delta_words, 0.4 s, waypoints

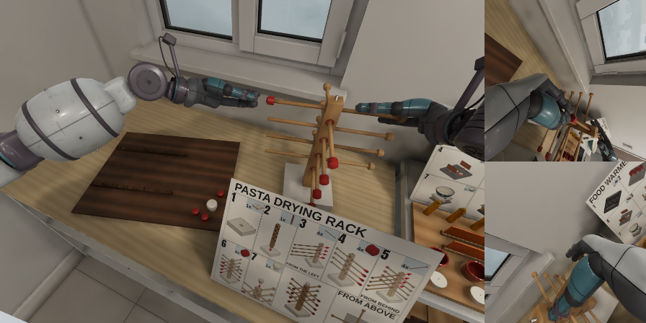R 327 346 479, -64 38 67, 76 45 46, 119, tips 22 -13 152, 30 130 153, 6 130 155. L 23 343 533, 97 2 -24, -16 -69 -71, 0, tips 21 -52 152, 34 -66 155, 9 -68 154. Base. Head 17 48. Camera 686, 0 74 67, 100 0 0

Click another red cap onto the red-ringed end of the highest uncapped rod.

R right 3 down 41 near 1 tipaway 0 close 1t500500500i500500500m500500500 L left 27 down 13 near 12 tipaway 16 cw 14 tipleft 11 open 22t500516501i500488500m500488501 B500500500
